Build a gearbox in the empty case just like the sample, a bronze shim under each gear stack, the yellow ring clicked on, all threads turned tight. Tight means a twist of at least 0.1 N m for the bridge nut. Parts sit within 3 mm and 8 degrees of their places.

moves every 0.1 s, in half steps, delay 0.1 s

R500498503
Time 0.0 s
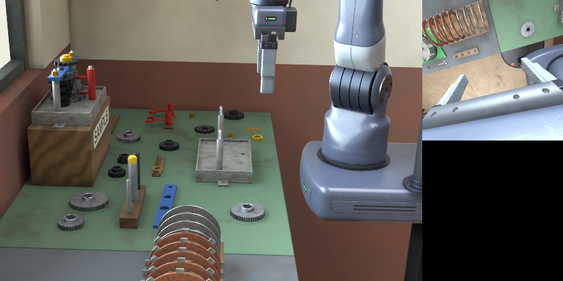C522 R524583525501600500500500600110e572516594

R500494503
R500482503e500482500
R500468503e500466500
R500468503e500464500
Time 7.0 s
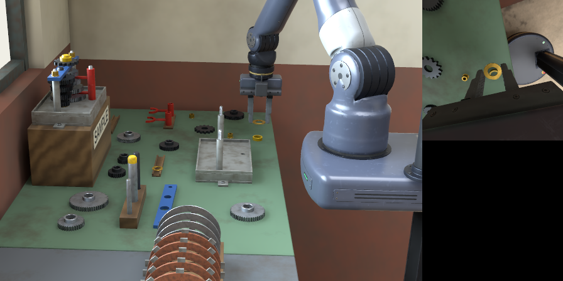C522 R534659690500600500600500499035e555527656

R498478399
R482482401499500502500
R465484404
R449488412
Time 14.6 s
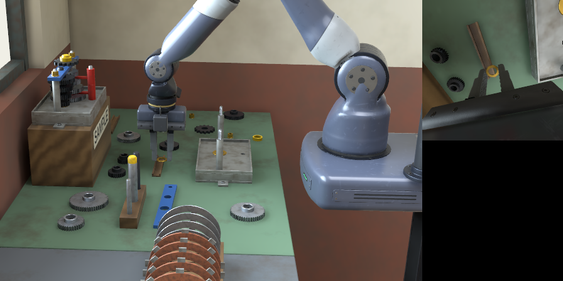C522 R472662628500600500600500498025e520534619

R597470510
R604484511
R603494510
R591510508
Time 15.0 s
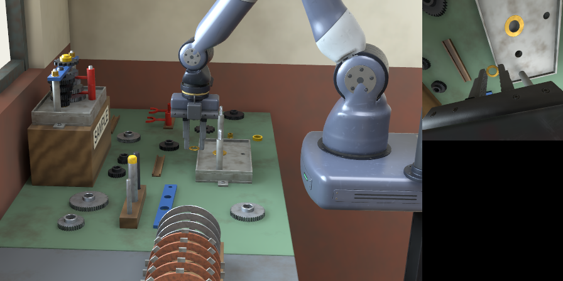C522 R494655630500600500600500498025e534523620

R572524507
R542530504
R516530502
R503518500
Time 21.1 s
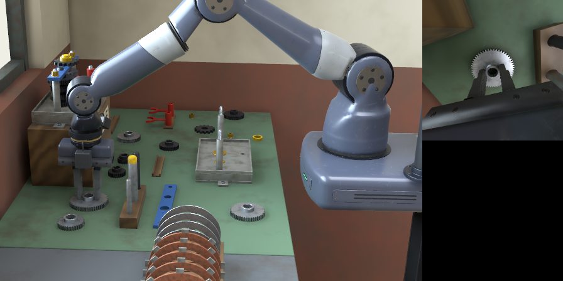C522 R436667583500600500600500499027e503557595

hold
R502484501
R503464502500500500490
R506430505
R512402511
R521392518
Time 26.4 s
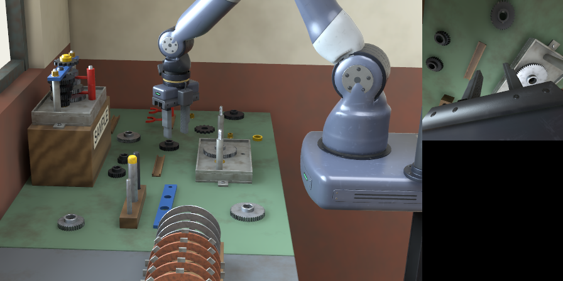C522 R477652643500600500568500573043e528528626

R405516496500434500500
R411518496499436502500
R422520497500444503500
R445518496500458503500
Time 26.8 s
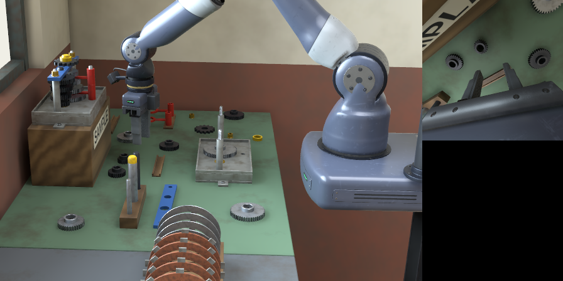C522 R458656642501600500530500595043e516540626

R470514497500474500500
R488508499
hold
R502498501500500503500
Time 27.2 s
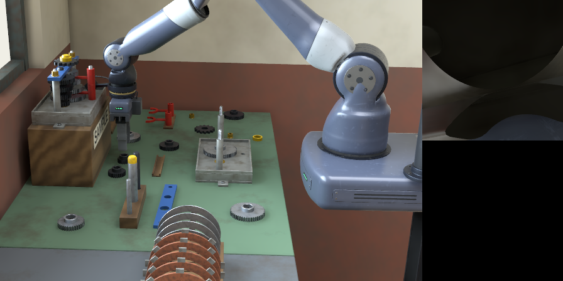C522 R448660642501600500502500600043e510547626

hold
R502498501500500500500
hold
hold
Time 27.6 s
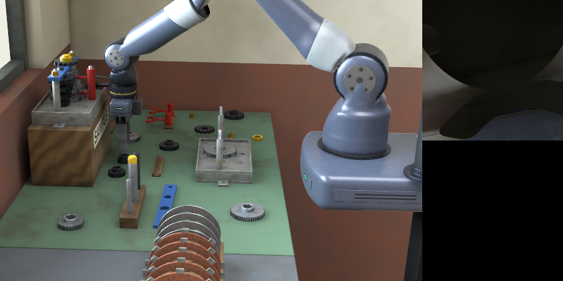C522 R448660642500600500502500600043e511546626

R503506500500504500497
R502514501500508500491
R500524500500510500500
R500530500499510502500
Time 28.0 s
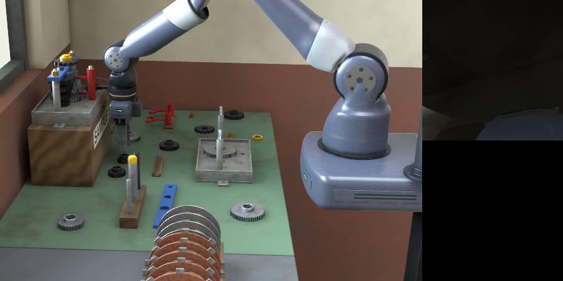C522 R448662642501600500505500600034e510547626

R502526501
R503514502
R503506500
R503502500500500500497
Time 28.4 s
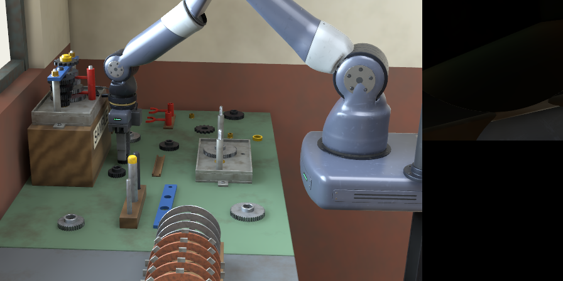C522 R447667642500600499510501600034e508550627

R503498500500500500497
R502498501500500500486
hold
hold
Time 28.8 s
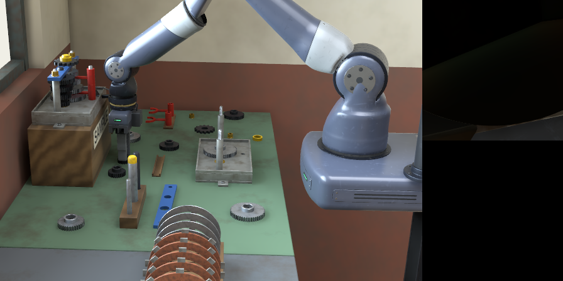C522 R447667642500600499510501600023e508551627

hold
R503498500502500501492
hold
hold
hold
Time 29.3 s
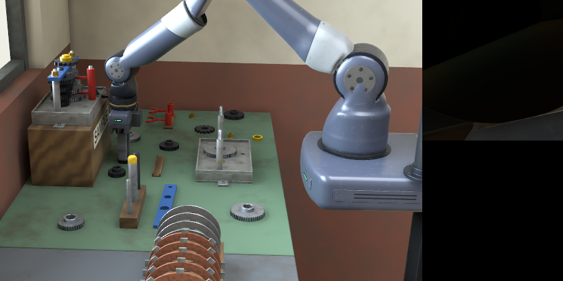C522 R448667642500600500510500600023e508550627

R500486500
R500470500
R503452500
R503440500
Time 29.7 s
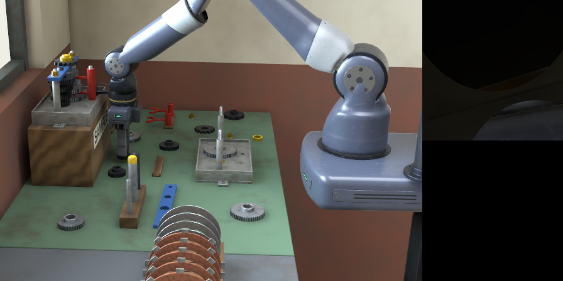C522 R447663642500600500510500600023e509549627

R502436501
R502436501498502499500
R506442499498506499500
R515448496500514500500
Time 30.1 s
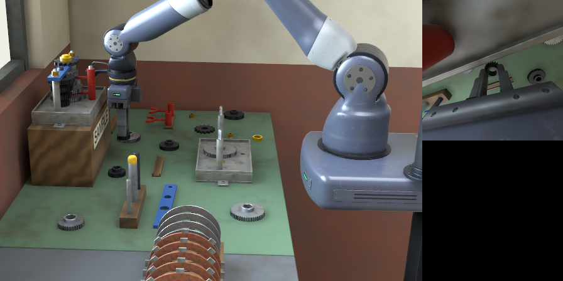C522 R447650642500600499511501599023e514542625

R543462492500532500500
R571474488500548500500
R591486486500558500500
R599496482500564500500
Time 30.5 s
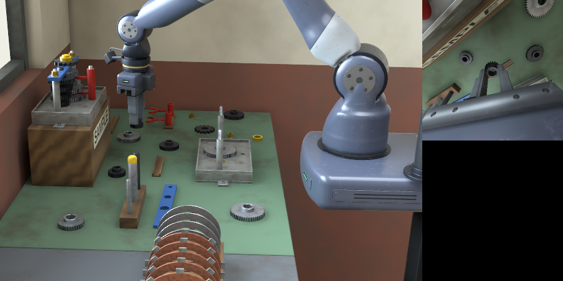C522 R458643640500600500537500593023e522533624

R602502481500566500500
R602506481498566499500
R602510481498564499500
R602514481500564500500
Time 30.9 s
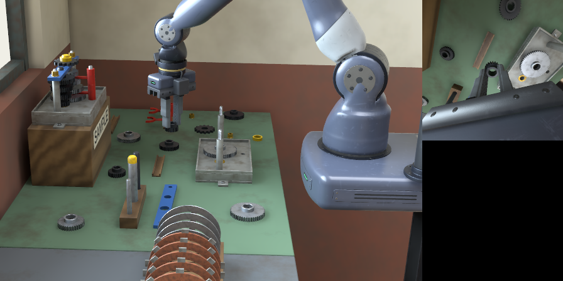C522 R480644636500600500577500564023e534523621

R600520483500566500500
R595528484500566500500
R578540486498560499500
R558552489498554499500
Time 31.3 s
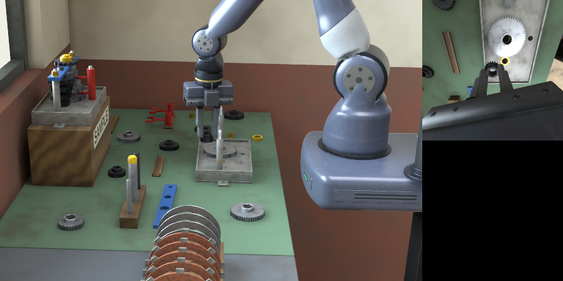C522 R499648632499600500597500525023e543518619

R532546494500534500500
R511532498500514500500
R502518501
hold
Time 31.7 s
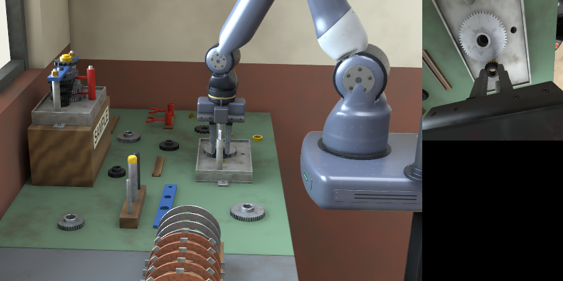C522 R507658631500600500600500498023e539521621

hold
hold
R503502500
R503508500
R502510501
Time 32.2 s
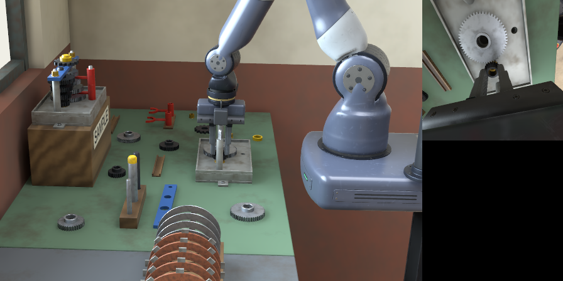C522 R507659631500600500600500498023e538521622

R502508501
R500504500
hold
hold
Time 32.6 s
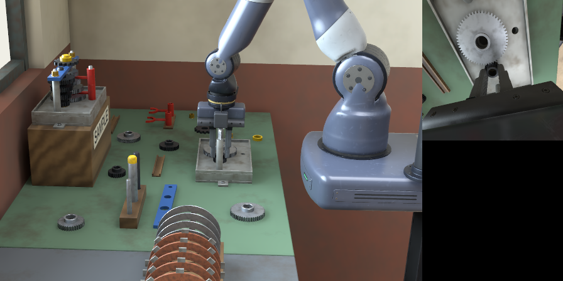C522 R507661631500600500600500498023e536522622

hold
R502500501500500500510
hold
hold
hold
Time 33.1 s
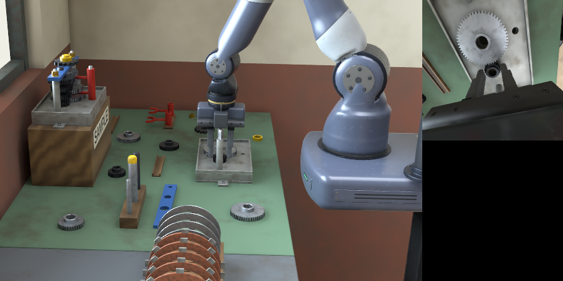C522 R507661631500600500600500498033e536523622

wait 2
R500486500
R500468500
R500442497
R496422492500500500503
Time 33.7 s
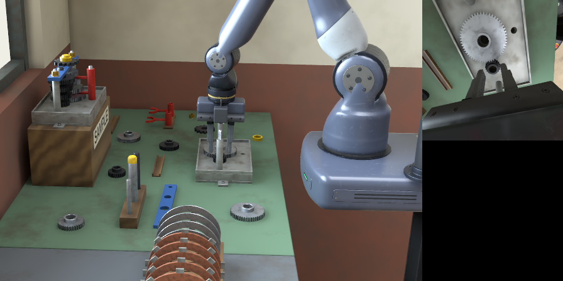C522 R507657631500600500600500498033e539521621

R486410482
R476410469
R464422455
R452436441
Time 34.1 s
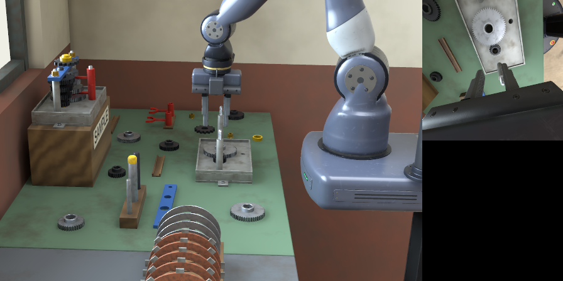C522 R503637626500600500600500498036e554513615

R443456430500500500500
R439474424500500500503
R436490422
R434500421
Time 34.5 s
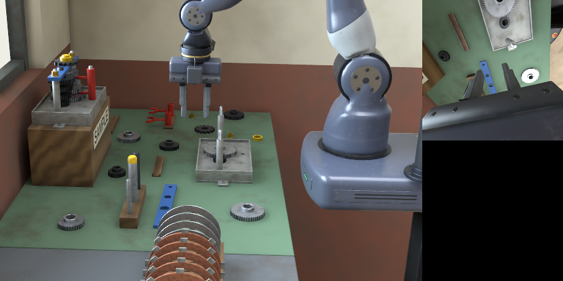C522 R490628610500600501600500498039e555513609

R434506421
R434510421
R438512423
R438514423
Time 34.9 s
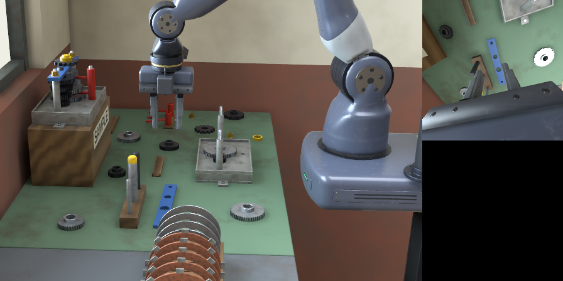C522 R476630593501600501600499498039e543518603

R440516427
R445516434
R462516454
R479514474
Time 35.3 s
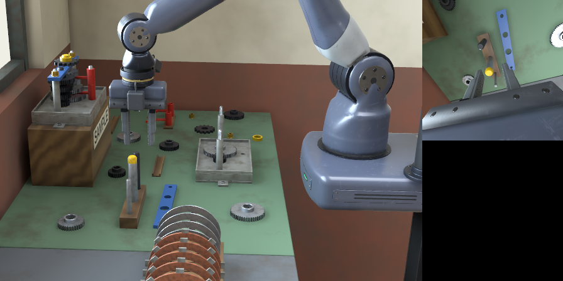C522 R463634577501600501600499498039e531525595

R492506491
hold
hold
hold
hold
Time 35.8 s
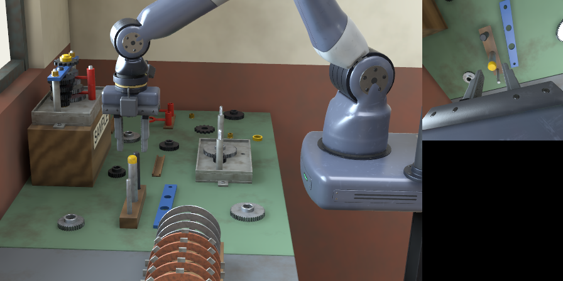C522 R461635575500600500600500498039e528528593

hold
R502498504
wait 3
R502510501499500502497
R500522500
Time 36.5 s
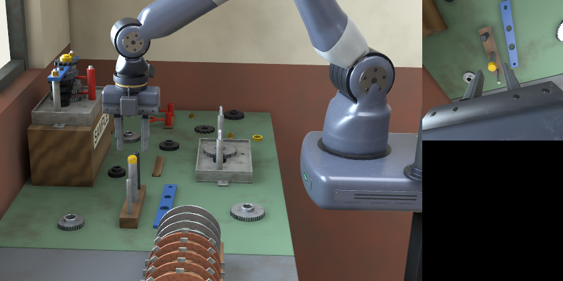C522 R461635576500600500600500498039e528528594

R500534500500500500495
R502542501500500500492
R503536502
R502522501
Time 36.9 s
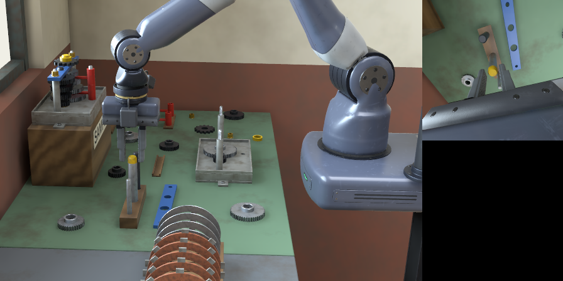C522 R461642575500600500600500498028e525530593

R502508501
hold
R502498501
R502498501500500500484
hold
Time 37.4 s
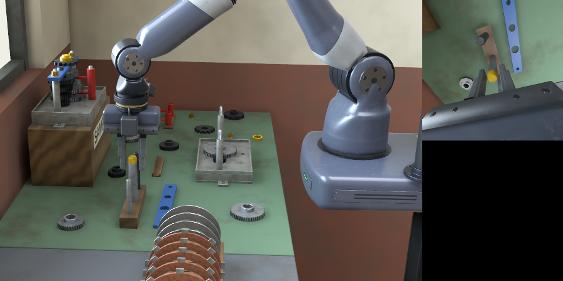C522 R461645575500600500600500498028e524532592

hold
hold
hold
hold
hold
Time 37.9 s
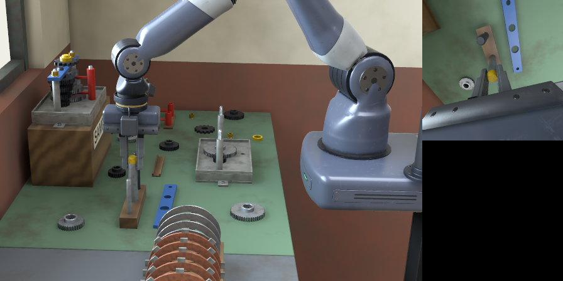C522 R461645575500600500600500498019e524532592

hold
hold
R502498501500500500490
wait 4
R502484501
R502466504
R507448510
R514436521
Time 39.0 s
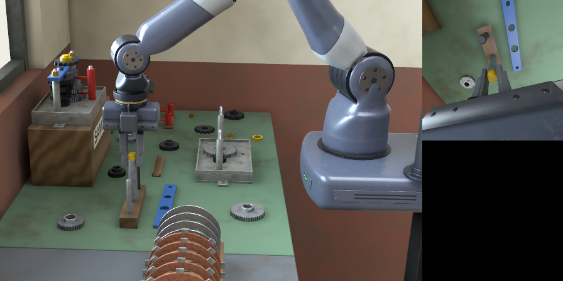C522 R461643575500600500600500498019e525530593

R534438548
R548448573
R558462586
R562470591
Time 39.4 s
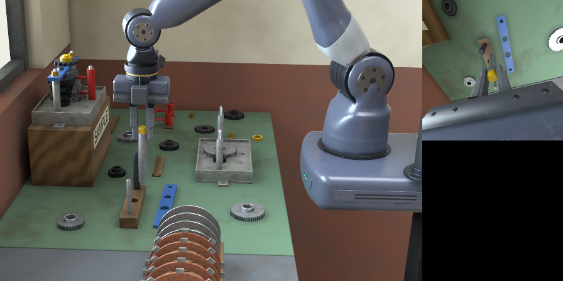C522 R467630585500600500600500498019e535522599

R563478592
R562484594
R564486595
R564488595
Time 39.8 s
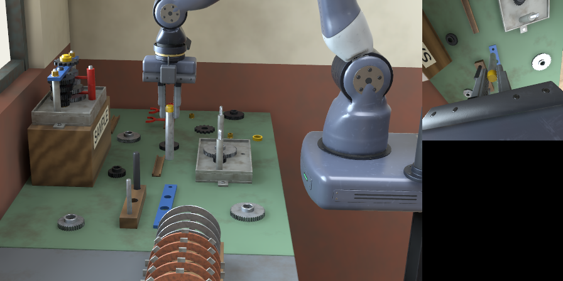C522 R480625604500600500600500498019e548515607

R562490594
R562494594
R562500594
R563506592
